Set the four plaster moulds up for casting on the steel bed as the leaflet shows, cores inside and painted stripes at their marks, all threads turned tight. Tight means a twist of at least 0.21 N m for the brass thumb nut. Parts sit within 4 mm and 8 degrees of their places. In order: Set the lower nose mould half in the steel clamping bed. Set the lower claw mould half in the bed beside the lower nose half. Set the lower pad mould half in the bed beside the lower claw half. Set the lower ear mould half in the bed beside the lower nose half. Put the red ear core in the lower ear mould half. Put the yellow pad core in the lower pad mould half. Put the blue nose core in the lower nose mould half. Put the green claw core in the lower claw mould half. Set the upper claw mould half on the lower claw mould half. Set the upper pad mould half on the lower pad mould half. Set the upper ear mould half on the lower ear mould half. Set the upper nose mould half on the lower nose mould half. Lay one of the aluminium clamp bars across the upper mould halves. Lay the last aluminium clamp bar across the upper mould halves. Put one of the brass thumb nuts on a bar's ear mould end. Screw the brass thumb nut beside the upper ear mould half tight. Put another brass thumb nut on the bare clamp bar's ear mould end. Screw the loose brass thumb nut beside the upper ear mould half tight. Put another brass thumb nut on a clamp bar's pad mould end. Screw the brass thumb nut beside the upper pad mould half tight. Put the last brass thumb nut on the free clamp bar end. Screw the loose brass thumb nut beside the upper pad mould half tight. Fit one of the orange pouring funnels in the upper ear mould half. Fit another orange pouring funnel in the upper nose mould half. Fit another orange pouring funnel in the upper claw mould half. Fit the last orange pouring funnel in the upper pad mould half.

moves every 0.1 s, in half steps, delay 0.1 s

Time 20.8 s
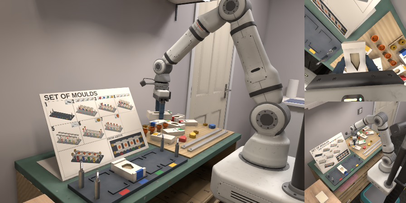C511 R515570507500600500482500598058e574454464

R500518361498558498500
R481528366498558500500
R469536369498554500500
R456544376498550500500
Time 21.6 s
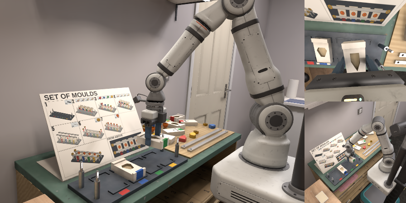C511 R505584456501600501555499584058e564455447

R479558468498512502500
R489538485500506500500
R497520494
hold
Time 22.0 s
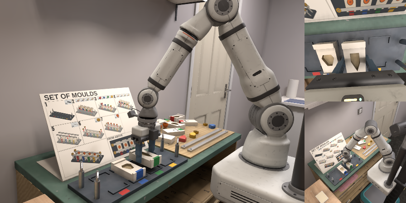C511 R500596448500600500564500577058e553461444

hold
hold
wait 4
R500502500
R500504500
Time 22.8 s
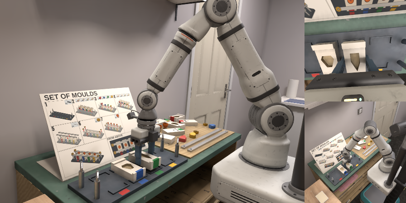C511 R500597448500600500564500577058e552462444

R500506500
R502508500
R502510500
R500510500
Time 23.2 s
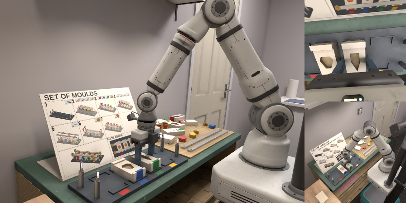C511 R500598448501600500564499577058e551462444

R500506500
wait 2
R500500500500500500510
R500500500500500500509
hold
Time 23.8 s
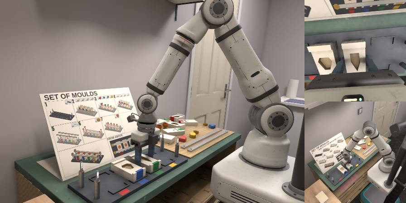C511 R500599448500600500564500577058e550463444

hold
hold
hold
R500490500
R500470500
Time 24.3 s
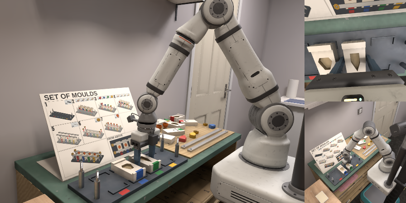C511 R500600448500600500564500577067e550463444

R500448500
R502434500
R506428521
R516424554
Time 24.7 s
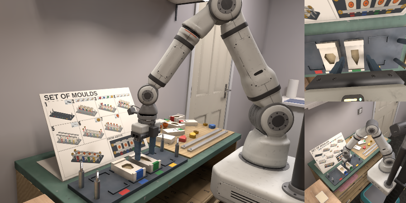C511 R500590448500600500564500577067e557459444

R525432588
R533452611
R538472622
R539486628
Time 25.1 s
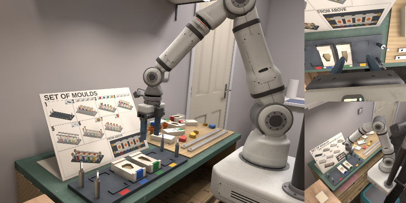C511 R505577464500600500564500577067e569453449

R539492630
R539498630
R539504630502498500500
R541508630
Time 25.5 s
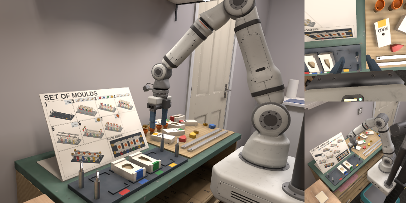C511 R513574490500600499564500577067e573453458

R539510630
R539512628
R539516630
R539518630
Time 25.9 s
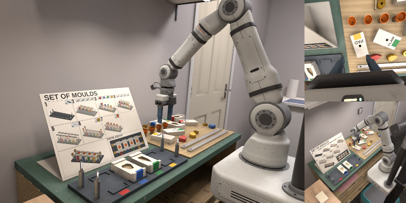C511 R522576516500600499563501578067e573456470

R539522630
R539524628
R539528628
R539530626500498500500
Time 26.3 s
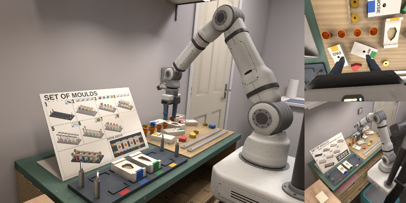C511 R530580543500600500563501578067e573462486

R536534621
R535536611
R528536593
R520536568
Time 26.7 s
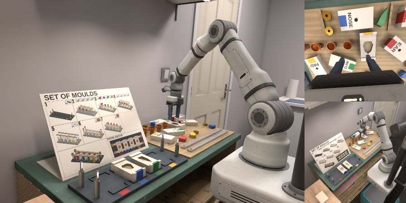C511 R538586568499600499562501578067e573473502

R511528541
R504518518
R502508504
hold
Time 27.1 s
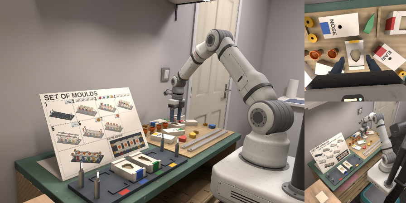C511 R541592578500600499563501578067e573480510

hold
R500500500
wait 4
R500518500
R500534500
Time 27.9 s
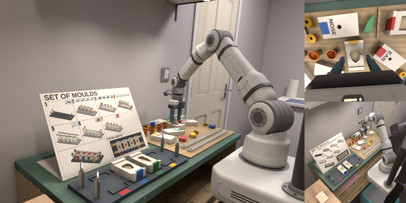C511 R541592578500600499563501578067e573480510

R500542500
R500536500
R502522498
hold
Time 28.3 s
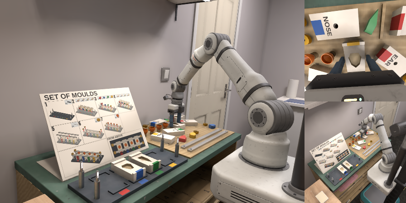C511 R541599578500600499563501578067e572484512

R500500500
hold
R500500500502500498485
hold
